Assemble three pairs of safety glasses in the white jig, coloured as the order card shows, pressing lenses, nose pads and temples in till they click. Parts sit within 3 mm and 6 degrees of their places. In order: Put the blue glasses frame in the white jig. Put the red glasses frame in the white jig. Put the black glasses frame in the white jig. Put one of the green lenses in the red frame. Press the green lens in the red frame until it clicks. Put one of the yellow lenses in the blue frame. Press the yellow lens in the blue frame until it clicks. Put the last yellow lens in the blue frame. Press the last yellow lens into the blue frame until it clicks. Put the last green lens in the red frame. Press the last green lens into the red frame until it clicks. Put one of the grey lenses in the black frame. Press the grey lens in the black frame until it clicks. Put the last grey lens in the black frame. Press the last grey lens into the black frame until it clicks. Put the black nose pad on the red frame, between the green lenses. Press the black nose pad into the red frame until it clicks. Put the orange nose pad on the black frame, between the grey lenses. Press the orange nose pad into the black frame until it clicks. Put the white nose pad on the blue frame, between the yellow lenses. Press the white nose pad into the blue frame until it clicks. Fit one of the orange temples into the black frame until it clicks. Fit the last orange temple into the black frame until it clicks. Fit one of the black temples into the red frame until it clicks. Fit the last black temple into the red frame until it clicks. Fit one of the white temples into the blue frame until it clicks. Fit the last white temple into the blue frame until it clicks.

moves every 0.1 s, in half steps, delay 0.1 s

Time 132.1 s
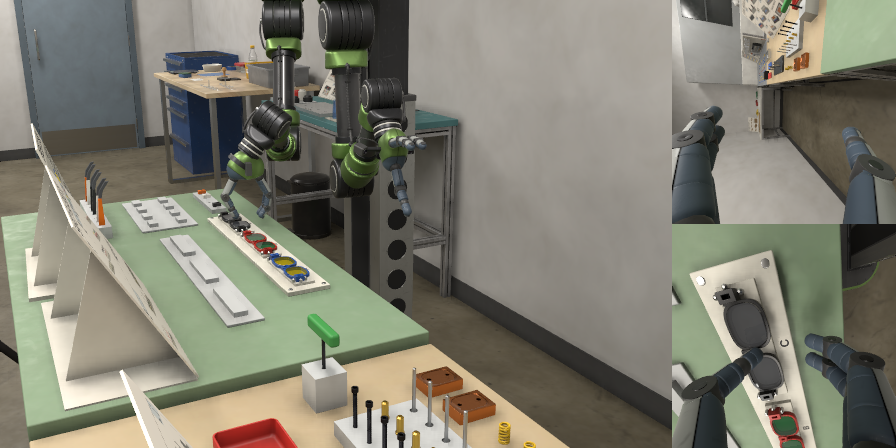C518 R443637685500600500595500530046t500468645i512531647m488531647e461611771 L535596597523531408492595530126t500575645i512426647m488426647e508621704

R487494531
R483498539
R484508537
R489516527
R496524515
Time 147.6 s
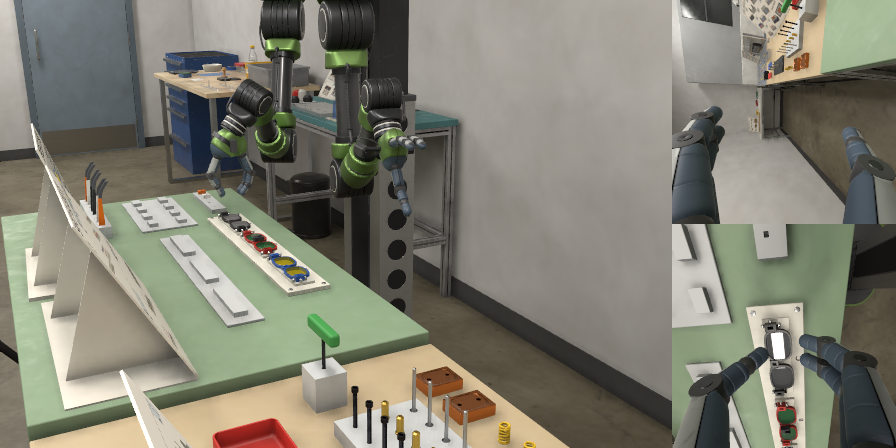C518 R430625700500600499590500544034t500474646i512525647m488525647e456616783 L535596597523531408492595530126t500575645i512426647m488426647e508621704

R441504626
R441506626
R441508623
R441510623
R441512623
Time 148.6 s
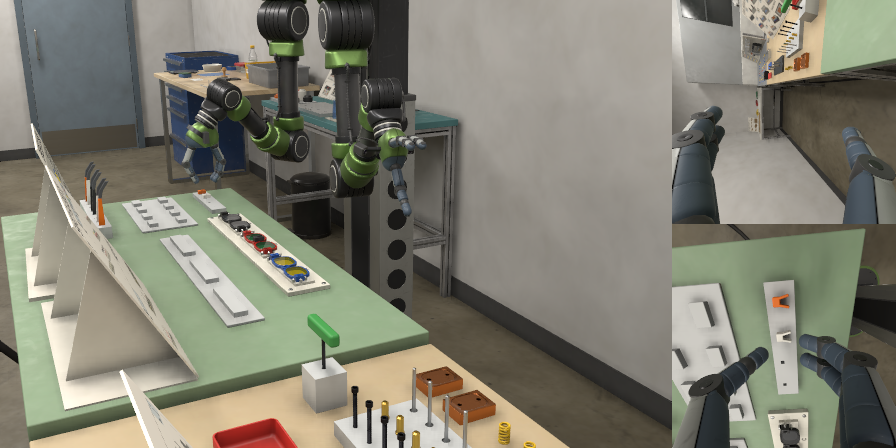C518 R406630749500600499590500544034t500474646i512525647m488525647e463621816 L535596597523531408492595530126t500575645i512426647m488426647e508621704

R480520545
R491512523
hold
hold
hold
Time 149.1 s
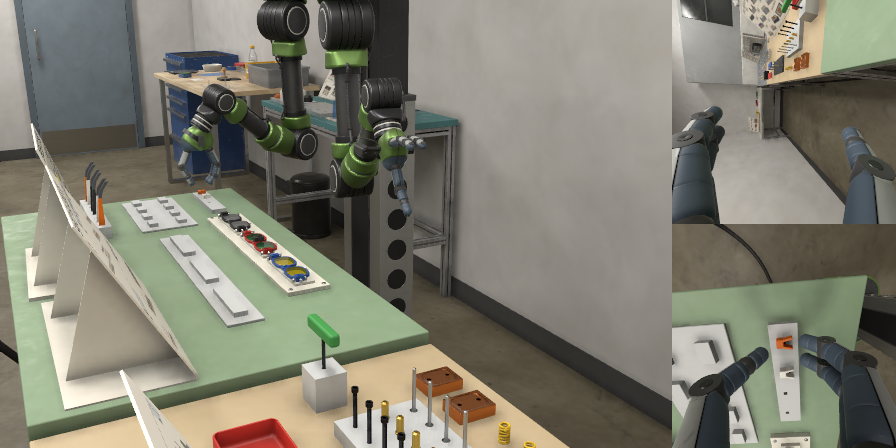C518 R401634758500600499590500544034t500474646i512525647m488525647e468621821 L535596597523531408492595530126t500575645i512426647m488426647e508621704

hold
hold
R500500500
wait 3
R501500502
hold
hold
R503506501
R503514501
R503522501500502500500
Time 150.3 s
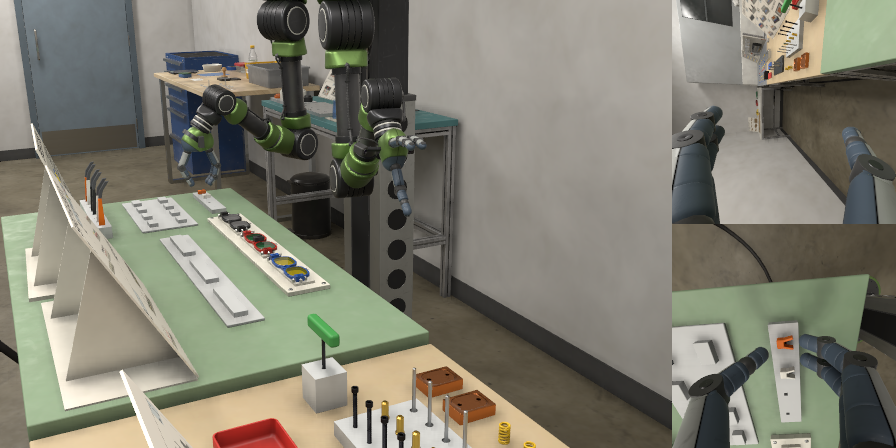C518 R401635758500600500590500544034t500474646i512525647m488525647e468621821 L535596597523531408492595530126t500575645i512426647m488426647e508621704

R501528502
R501526502
R501522502
hold
hold
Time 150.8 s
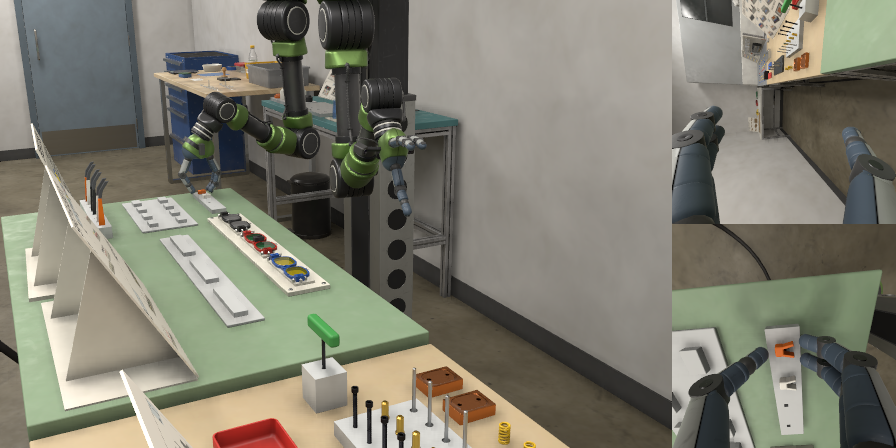C518 R401640757500600500590500543034t500474646i512525647m488525647e470620823 L535596597523531408492595530126t500575645i512426647m488426647e508621704

hold
Rt500504500i500495500m500496500
Rt500505500i500494500m500495500
Rt500505500i500494500m500495500
Rt500505500i500494500m500495500
Rt500505500i500499499m500495500
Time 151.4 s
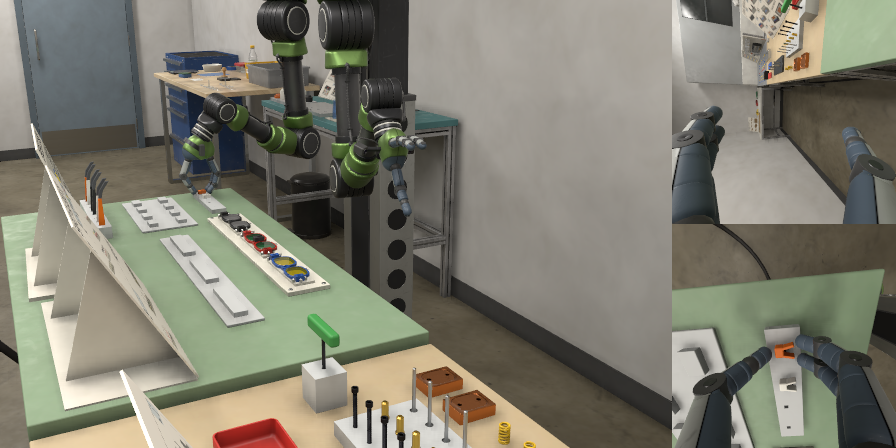C518 R401640757500600500590500543024t500479646i512520647m488520647e470620823 L535596597523531408492595530126t500575645i512426647m488426647e508621704

Rt500505500i500499499m500495500
Rt500505500m500495500
Rt500503499i500496499m500497499
Rt500506497i500493498m500494497
Rt500510495i500490497m500491496
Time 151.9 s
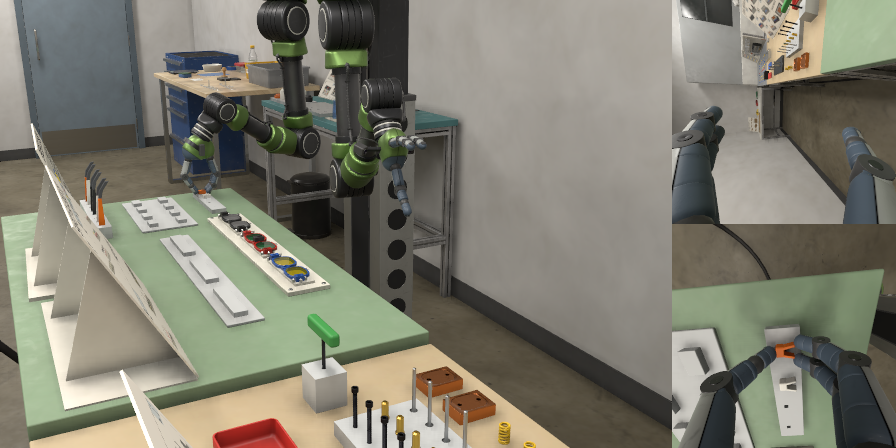C518 R401640757500600500590500543018t500483646i512519647m488517647e470620823 L535596597523531408492595530126t500575645i512426647m488426647e508621704

hold
Rt500506498i500495499m500494498
hold
hold
R502492499
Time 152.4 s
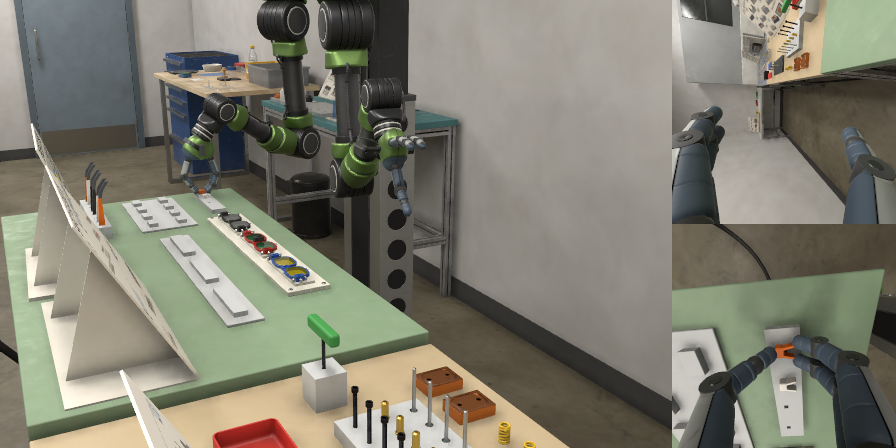C518 R401640757500600500590500543017t500484645i512518647m488517646e470620823 L535596597523531408492595530126t500575645i512426647m488426647e508621704

R504480495
R511464478
R519452458
R532450427
R542456406
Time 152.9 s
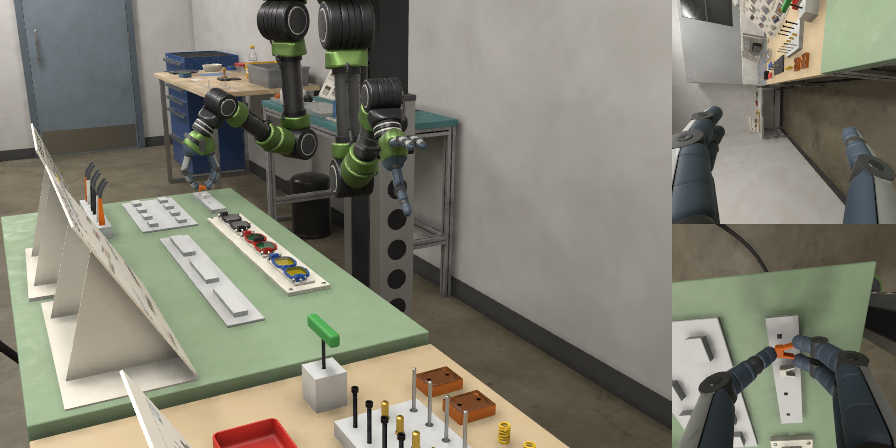C518 R403634753500600500590501543017t500484645i512518647m488517646e465621819 L535596597523531408492595530126t500575645i512426647m488426647e508621704

R549464388
R552472382
R554478378
R556482377
R556486377
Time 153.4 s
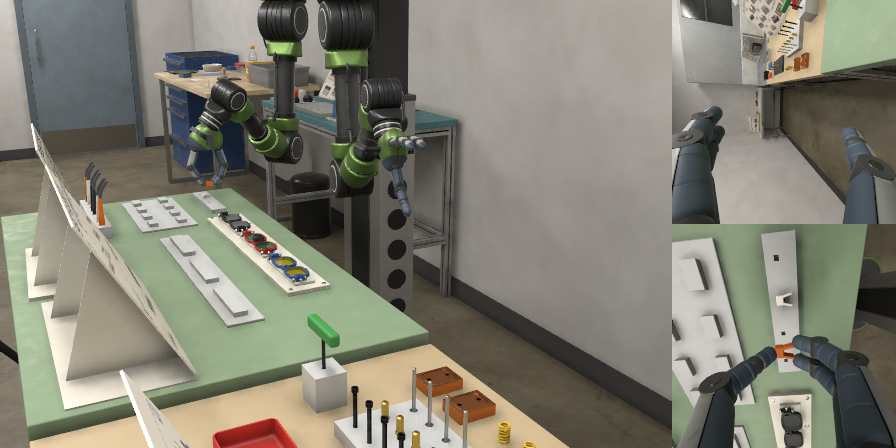C518 R413628729499600500590500543017t500484645i512518647m488517646e456620800 L535596597523531408492595530126t500575645i512426647m488426647e508621704

R557490378
R555494379
R555496379
R555502379t500508497i500493498m500493498
R554508381i500492497m500492497
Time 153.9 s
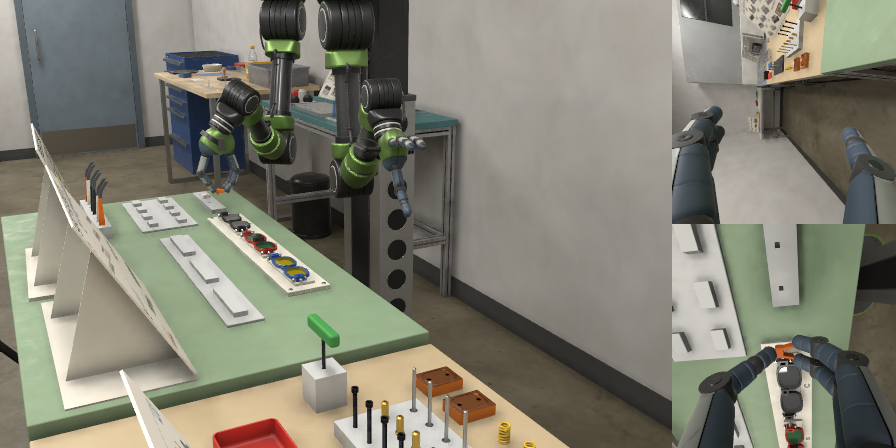C518 R424626705500600500590500543017t500484645i512518647m488517646e455616784 L535596597523531408492595530126t500575645i512426647m488426647e508621704

R550522393t500509496
R541532408
R530536438
R518532463t500509497
R509520484
